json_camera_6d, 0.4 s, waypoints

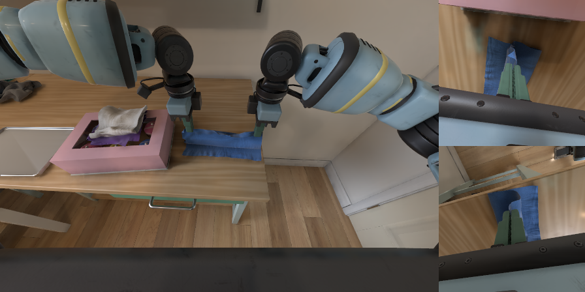R 116 -44 444, -1 61 79, -10 79 -61, 2. L -91 -58 451, 1 62 79, 6 -79 62, 2. Base. Head 0 52. Camera 401, 0 -62 -79
{"right": {"position": [0.116, -0.044, 0.444], "rotation": [0.995, 0.082, -0.050, -0.096, 0.788, -0.608], "gripper": 0.002}, "left": {"position": [-0.091, -0.058, 0.451], "rotation": [-0.998, -0.039, 0.044, 0.058, -0.786, 0.616], "gripper": 0.002}, "base": [0.000, 0.000, 0.000], "head": [0.000, 0.908]}

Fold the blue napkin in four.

{"right": {"position": [0.119, -0.071, 0.447], "rotation": [0.995, 0.083, -0.050, -0.096, 0.789, -0.607], "gripper": 0.000}, "left": {"position": [-0.091, -0.087, 0.454], "rotation": [-0.998, -0.038, 0.044, 0.057, -0.787, 0.614], "gripper": 0.003}, "base": [0.000, 0.000, 0.000], "head": [-0.001, 0.908]}
